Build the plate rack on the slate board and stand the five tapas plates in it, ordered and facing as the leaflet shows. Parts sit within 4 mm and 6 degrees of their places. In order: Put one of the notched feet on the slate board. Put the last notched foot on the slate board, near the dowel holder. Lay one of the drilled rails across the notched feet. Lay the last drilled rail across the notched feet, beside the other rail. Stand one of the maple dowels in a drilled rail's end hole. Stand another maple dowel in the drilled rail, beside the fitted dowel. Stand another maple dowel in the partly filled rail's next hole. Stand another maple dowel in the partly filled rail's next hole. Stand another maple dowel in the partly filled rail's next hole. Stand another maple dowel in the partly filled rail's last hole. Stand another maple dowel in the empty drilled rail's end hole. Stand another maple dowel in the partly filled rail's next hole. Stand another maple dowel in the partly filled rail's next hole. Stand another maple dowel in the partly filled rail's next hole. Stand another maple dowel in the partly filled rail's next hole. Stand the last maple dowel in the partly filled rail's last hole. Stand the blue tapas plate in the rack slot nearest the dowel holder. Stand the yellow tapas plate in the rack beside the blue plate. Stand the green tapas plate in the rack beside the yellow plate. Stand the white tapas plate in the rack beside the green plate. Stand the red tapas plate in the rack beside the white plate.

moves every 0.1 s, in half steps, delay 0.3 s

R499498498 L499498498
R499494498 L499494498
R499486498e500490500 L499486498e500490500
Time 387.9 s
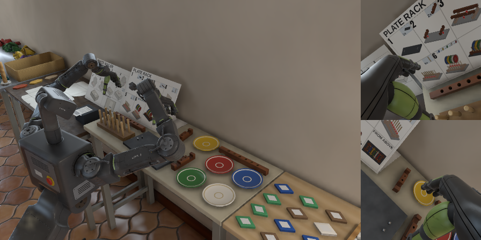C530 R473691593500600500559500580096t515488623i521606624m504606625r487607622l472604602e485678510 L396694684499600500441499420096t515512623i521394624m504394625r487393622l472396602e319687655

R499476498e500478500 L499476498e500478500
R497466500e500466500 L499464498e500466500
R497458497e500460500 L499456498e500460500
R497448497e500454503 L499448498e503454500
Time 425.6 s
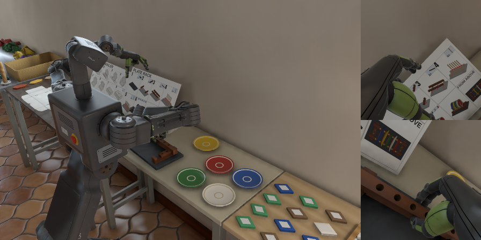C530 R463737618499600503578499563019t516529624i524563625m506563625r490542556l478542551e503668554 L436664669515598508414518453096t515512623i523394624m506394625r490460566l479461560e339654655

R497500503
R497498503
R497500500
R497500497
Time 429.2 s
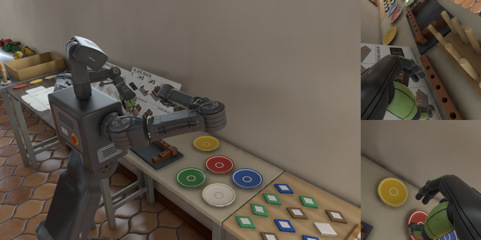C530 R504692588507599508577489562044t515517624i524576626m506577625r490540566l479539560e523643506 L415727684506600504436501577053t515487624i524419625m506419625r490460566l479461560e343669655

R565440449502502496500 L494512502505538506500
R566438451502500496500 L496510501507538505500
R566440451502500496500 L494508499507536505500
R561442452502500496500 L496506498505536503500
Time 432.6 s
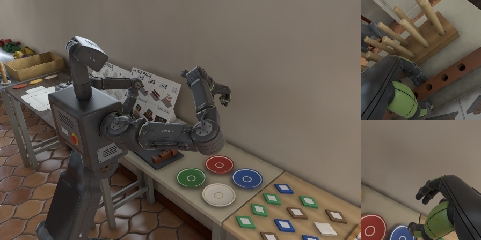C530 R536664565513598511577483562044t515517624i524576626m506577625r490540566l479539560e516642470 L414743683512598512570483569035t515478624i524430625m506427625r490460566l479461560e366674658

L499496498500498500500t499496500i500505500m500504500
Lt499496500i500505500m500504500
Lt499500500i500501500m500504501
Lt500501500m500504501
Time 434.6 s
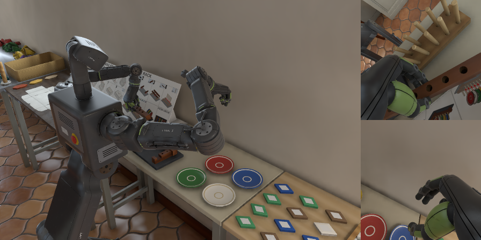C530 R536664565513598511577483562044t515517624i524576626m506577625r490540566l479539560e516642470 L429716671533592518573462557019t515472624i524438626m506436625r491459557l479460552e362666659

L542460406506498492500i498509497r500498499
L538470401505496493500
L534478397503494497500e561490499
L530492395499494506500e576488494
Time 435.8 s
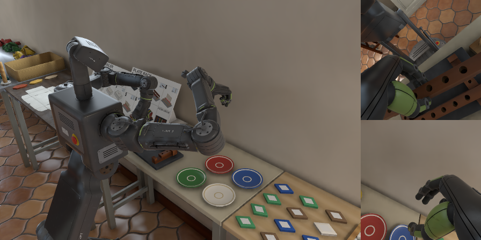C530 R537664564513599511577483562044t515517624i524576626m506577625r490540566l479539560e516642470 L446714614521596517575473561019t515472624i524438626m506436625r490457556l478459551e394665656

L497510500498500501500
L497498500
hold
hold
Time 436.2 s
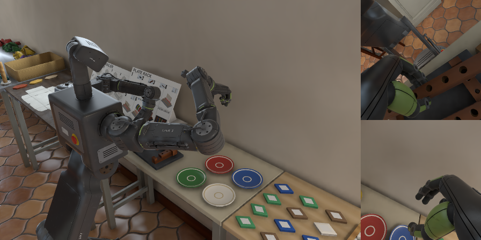C530 R536664565513598511577483562044t515517624i524576626m506577625r490540566l479539560e516642470 L444725613514598511577482562019t515472624i524438626m506436625r490457556l478459551e394672654

hold
hold
hold
L496496501
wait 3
L501506489502498499500
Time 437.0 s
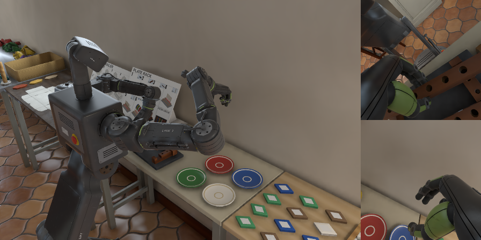C530 R537664565513598511577483562044t515517624i524576626m506577625r490540566l479539560e516642470 L444725613513599511577483562019t515472624i524438626m506436625r490457556l478459551e394673655

L507516476503496497500
L509522467503494497500
L512522464505494496500
L509518470503496497500t503487497
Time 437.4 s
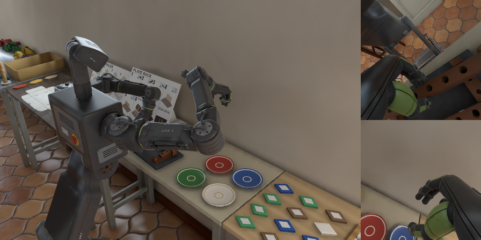C530 R536664565513598511577483562044t515517624i524576626m506577625r490540566l479539560e516642470 L444726611514598511576482562019t515472624i524438626m506436625r490457556l478459551e395673654

L505514478502498499500
L501510489502498499500
L497510497
L496506498
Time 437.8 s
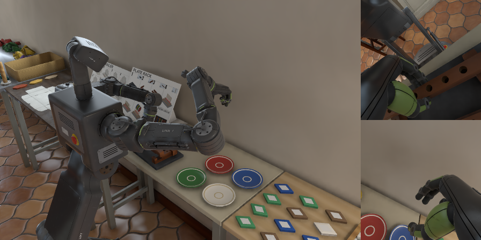C530 R537664564513598511577483562044t515517624i524576626m506577625r490540566l479539560e516642470 L447731604515598515574479565020t515472624i524438626m506437625r490457556l478459551e399676652

L493502498
L491502495
L489502493
L491500495
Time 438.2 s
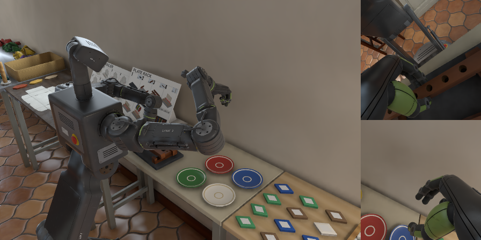C530 R536664565513598511577483562044t515517624i524576626m506577625r490540566l479539560e516642470 L447733603515598515573479565019t515472625i524438626m506437625r490457556l478459551e400678651

L492498496498500501500
L497500500492500506500e506498498
L504502505487500513500
L505504506489500512500
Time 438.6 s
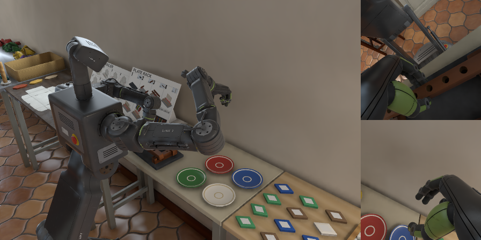C530 R537664565513598511577483562044t515517624i524576626m506577625r490540566l479539560e516642470 L446733602515598515573479565019t515472625i524438626m506437625r490457556l478459551e399678651

L505504506495500507500
L500502503
L496502498
L494502499
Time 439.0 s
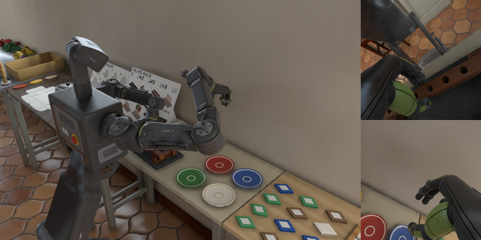C530 R536664565513598511577483562044t515517624i524576626m506577625r490540566l479539560e516642470 L446734603507599508574489566019t515473625i524438626m506437625r490457556l478459551e401679650

L497504503
L497506503
L498506501
hold
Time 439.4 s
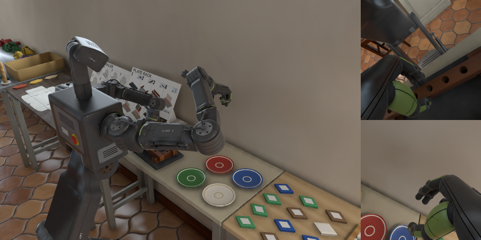C530 R537664565513598511577483562044t515517624i524576626m506577625r490540566l479539560e516642470 L446735603507599508574489566019t515472625i524438626m506437625r490457556l478459551e401679650

L497502500
hold
hold
L494502502
L494502505
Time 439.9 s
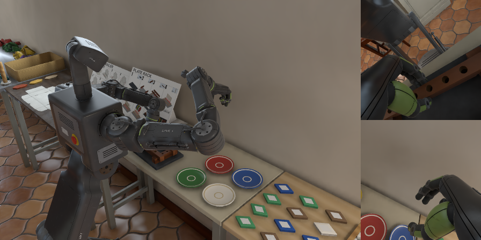C530 R536664564513598511577483562044t515517624i524576626m506577625r490540566l479539560e516642470 L446736603507599508574489566019t515473625i524439626m506437625r490457556l478459551e401679650

L492502506
L492502506
L492504506
L491504508
L491504508
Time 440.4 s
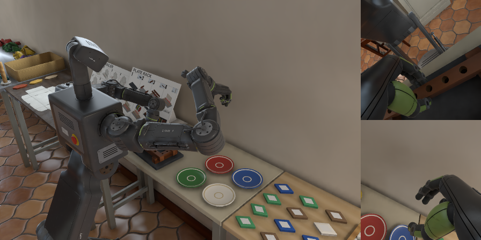C530 R537664564513598511577483562044t515517624i524576626m506577625r490540566l479539560e516642470 L446736604507599508574489566019t515472625i524439626m506437625r490457556l478459551e400679650

L491506505t502486497m500503499
L497502503
L498502501
L500502497
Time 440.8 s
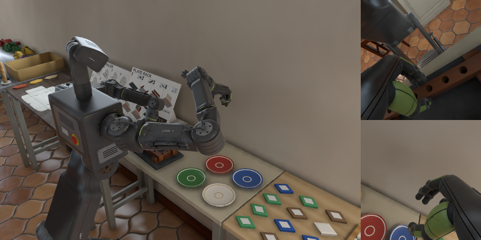C530 R536664564513598511577483562044t515517624i524576626m506577625r490540566l479539560e516642470 L445736605507599508574489566019t515472625i524438626m506437625r490457556l478459551e399680651

L501502494
hold
hold
hold
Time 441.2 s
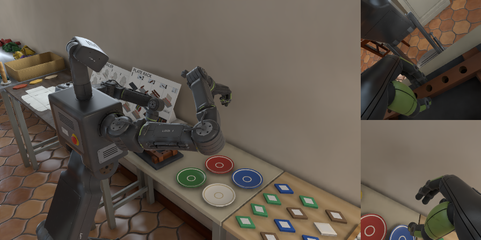C530 R536664565513598511577483562044t515517624i524576626m506577625r490540566l479539560e516642470 L445737605507599508574489566019t515472625i524438626m506437625r490457556l478459551e399680650

R490512510500504500500t500502500i499498500m501499500 Lt501493498i499504498m500502499
R482526525498506501500t500507499i499496499m500497499r500501499l500500499 Lt499500500i500501500m500501500
R472542541497510503500t500502500i500498500m500499500r500501500l500499500 Lt500502500i500498500m500498500
R465552549495512504500t500506499i500497499m500497499r500500499l500500499 Lt500504500i500496500m500495500
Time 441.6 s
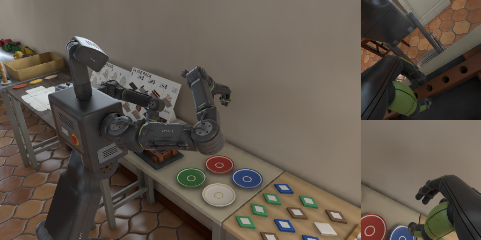C530 R536664565513598511577483561044t515518624i524576626m506576625r490540566l479539560e516642470 L445737604507599509574489566020t515472625i524438626m506437625r490457556l478459551e400680650

R464558553495514504500t500500501i500499500m500499500r500500501l501500500 Lt500509500i500488500m500489500r500501502l500501502
R464558553497514505500t500505500i500497500m500497500r500500499l501500499 L497494500t500510499i500486499m500489500r500503503l500501504
R465556552497514505500t500500501i500500501m500500501r500500501l500500501 L497476500t500506499i500491499r500501505l500501503
R467550548498512504500t500498500m500499500e509500573 L498458501500498500500i500497500r500501503l501501505
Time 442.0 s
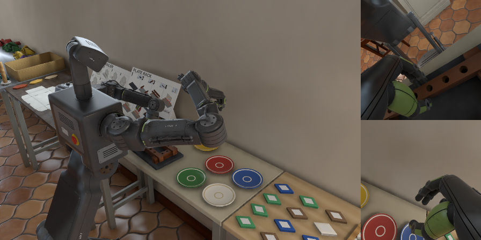C530 R531675574511599508582486555035t515523624i524573625m506574625r490540565l478539559e519641479 L445737604507599508574489566026t515476625i524435626m506433625r490457556l478459551e400680650

R472538536500510503500i500501500 L496448508498488501500r500500502
R481526524498506501500 L494448518498476501500r500500502l501501504
R489512512 L493458524498468501500r500500502l500500502
L494466528497464503500r500500502
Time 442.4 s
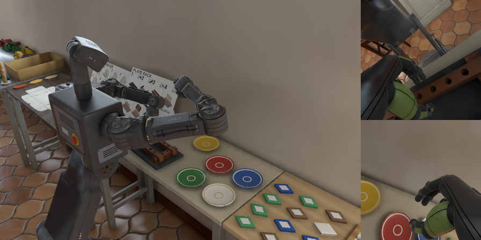C530 R524687585508600505587490547035t515523625i524572626m506573625r490540566l479539560e523641496 L446732605507599508573489567044t515483624i524423625m506424625r490459561l478460557e400678651

L494468528496464501500t500499500r500500502e464480516
L494470528496464501500r500500502
L494470528497464503500r500500502
L496472529498464501500
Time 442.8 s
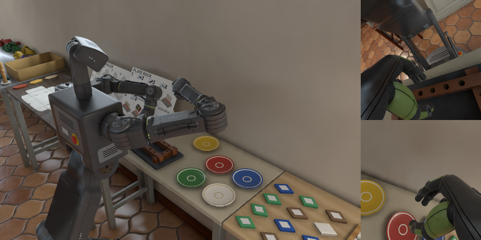C530 R522689587508600504588491546036t515521624i524572625m506572625r490540566l478539560e523642501 L445724609504600508558491581044t515483624i524424626m506424625r490459563l478461559e394675654

L494470528497464500500r500501501
L493470529496464501500
L494470528496464501500
L494470528497464500500
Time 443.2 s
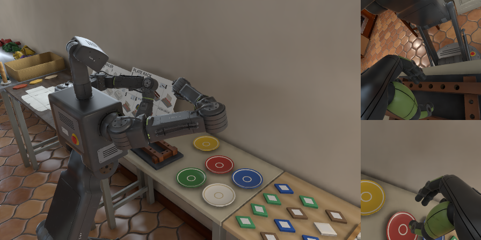C530 R522689587508600504588491546036t515521624i524572625m506572625r490540566l478539560e523642501 L444717616500600506531494595044t515483624i524424626m506424625r490459565l478461559e386671657

L493470526497464500500
L493470526497464500500
L494472528496464498500
L494470528496464498500e458480503
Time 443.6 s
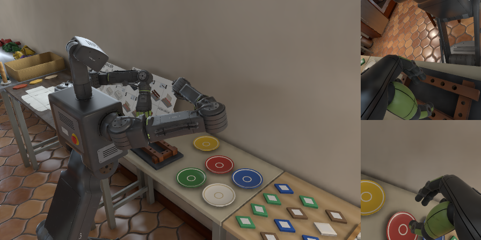C530 R522689587508600504588491546036t515521624i524572625m506572625r490540566l478539560e523642501 L443711623499600503503497600044t515483624i524424626m506424625r490460566l478461559e377669659

L494470528497464500500e460482502
L494470528497464500500e466486500
L494470528496464498500
L494470528497464497500
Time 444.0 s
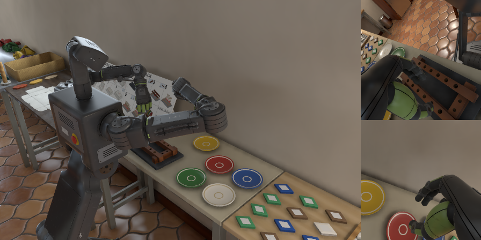C530 R522689587508600504588491546036t515521624i524572625m506572625r490540566l478539560e523642501 L442705629499600500476500597044t515483624i524424626m506424625r490460566l478461559e368666660

L493470526497464497500
L493470526497464497500
L493470526499464498500
L493470526499464498500
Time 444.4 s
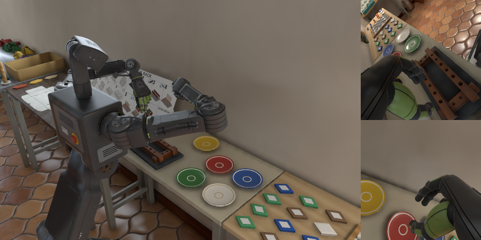C530 R522689587508600504588491546036t515521624i524572625m506572625r490540566l478539560e523641501 L441699635500600497451503587044t515483624i524424626m506424625r490460566l478461559e360663660

L493470526497464497500
L493470526497464497500
L493470526497464497500
L494470528499464496500
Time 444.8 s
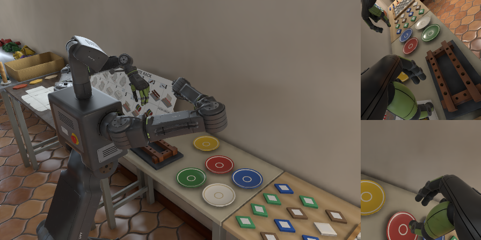C530 R522689587508600504588491546036t515521624i524572625m506572625r490540566l478539560e523641501 L440692641503600496429505570044t515483624i524424626m506424625r490460566l478461559e352660658

L495470525499464496500
L495470525499464496500
L495468525500464497500
L493468526500464497500
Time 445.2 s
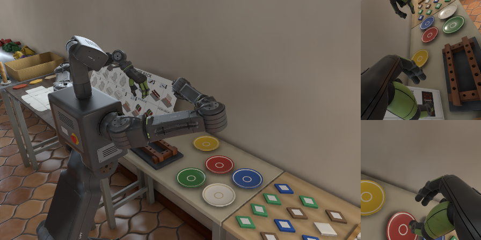C530 R522689587508600504588491546036t515521624i524572625m506572625r490540566l478539560e523641501 L439686648507600496413508548044t515483624i524424626m506424625r490460566l478461559e345658657

L495470525499464496500
L495470525499464496500
L493470524500464497500
L493470524500464497500
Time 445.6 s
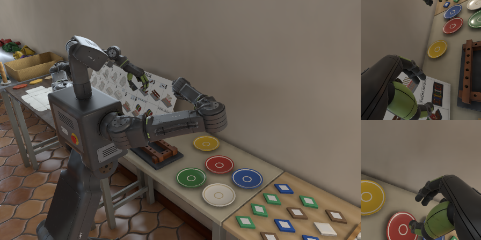C530 R522689587508600504588491546036t515521624i524572625m506572625r490540566l478539560e523641501 L438680654510599497403510523044t515483624i524424626m506424625r490460566l478461559e340656655

L495468525500464497500
L495468525502464496500
L495470525502464496500e497486497
L493470524502464496500
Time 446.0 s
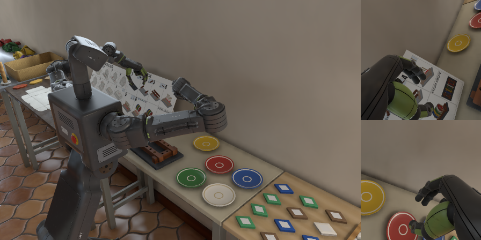C530 R522689587508600504588491546036t515521624i524572625m506572625r490540566l478539560e523641501 L437674660513599500401513495044t515483624i524424626m506424625r490460566l478461559e337654654

L495470522500466497500
L497472521502466499500
L497478518502474499500
L498484510502482499500
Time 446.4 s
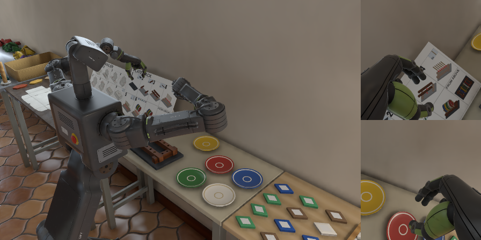C530 R522689587508600504588491546036t515521624i524572625m506572625r490540566l478539560e523641501 L436668666515599505406516469044t515483624i524424626m506424625r490460566l478461559e336652653

L498490504502490499500
L499494498
hold
hold
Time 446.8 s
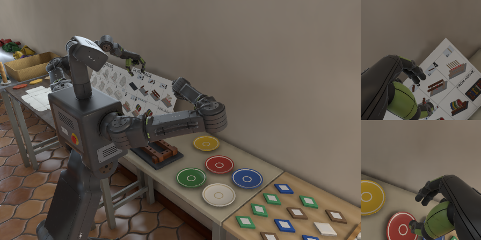C530 R522689587508600504588491546036t515521624i524572625m506572625r490540566l478539560e523641501 L436664670515599508414517453044t515483624i524424626m506424625r490460566l478461559e337651654

hold
hold
L501498494
hold
L501498494
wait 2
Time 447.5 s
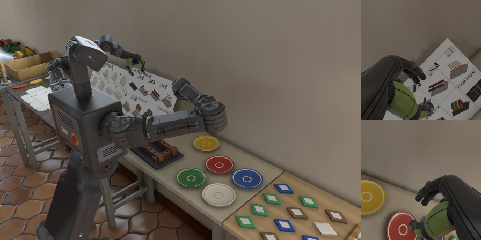C530 R522689587508600504588491546036t515521624i524572625m506572625r490540566l478539560e523641501 L436664670515598508414517453044t515483624i524424626m506424625r490460566l478461559e337651654

hold
B499503500
B496510500
B492519500
B488528500
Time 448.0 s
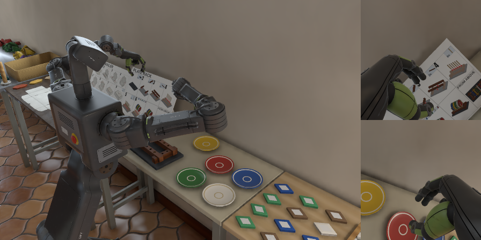C530 R522689587508600504588491546036t515521624i524572625m506572625r490540566l478539560e523641501 L436664669515598508414517453044t515483624i524424626m506424625r490460566l478461559e338651654

B485536501
B483543501
L496500501 B481549501
B478553501
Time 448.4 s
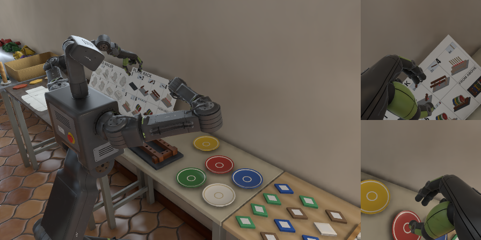C530 R516690590508600504588491546036t515521624i524572625m506572625r490540566l478539560e516641504 L430664672515599509414517453044t515483624i524424626m506424625r490460566l478461559e330651657

B476557501
B476559500
B476561500
B475560501
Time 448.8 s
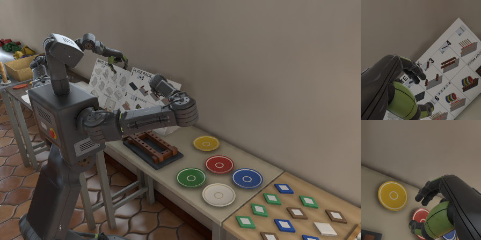C530 R495689600508600504588491546036t515521624i524572625m506572625r490540566l478539560e495641514 L408664682515598508414517452044t515483624i524424626m506424625r490460566l478461559e309651666

B475559501
B477556501
B479552501
B481547501
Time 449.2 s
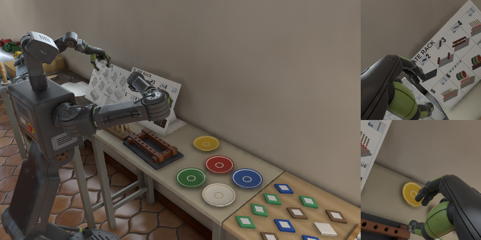C530 R468689612508600504588491546036t515521624i524572625m506572625r490540566l478539560e470641525 L382664694515598508414517452044t515483624i524424626m506424625r490460566l478461559e283651677

B483541501
B486534500
B489526500
B493518500
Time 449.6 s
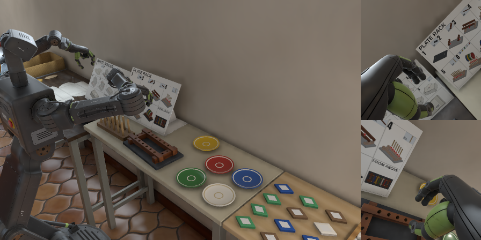C530 R445689622508600504588491547036t515521624i524572625m506572625r490540566l478539560e447642536 L358664704515598508414518452044t515483624i524424626m506424625r490460566l478461559e261651687

B496509500
hold
hold
hold
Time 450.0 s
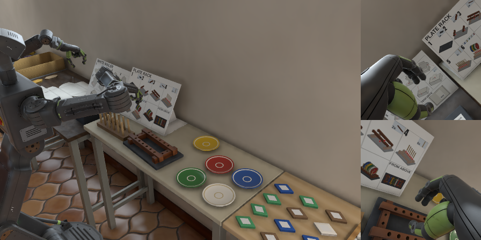C530 R433689628508600504588491547036t515521624i524572625m506572625r490540566l478539560e435642541 L346664709516598508414518452044t515483624i524424626m506424625r490460566l478461559e249651693

hold
R493496501500500500500
hold
hold
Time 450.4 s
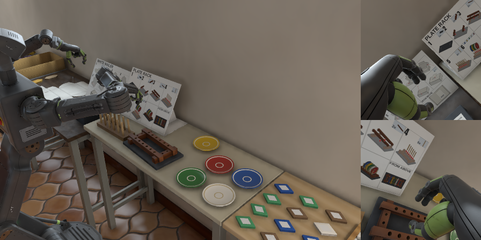C530 R434690627508600504588491547036t515521624i524572625m506572625r490540566l478539560e435642541 L347664709515598509414517452044t515483624i524424626m506424625r490460566l478461559e248651693

hold
R499502498
R490518513500504503500
R479536531498510504500
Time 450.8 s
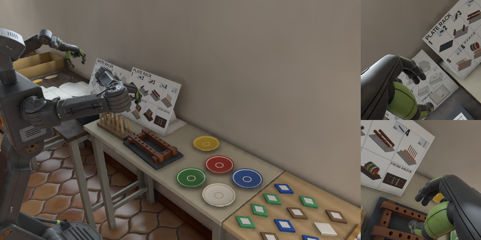C530 R433689628508600504588491547036t515521624i524572625m506572625r490540566l478539560e435641541 L346664709515598508414518452044t515483624i524424626m506424625r490460566l478461559e248651693

R467554548498514504500
R459568560497516505500
R456574563498518507500
R457570558498518507500
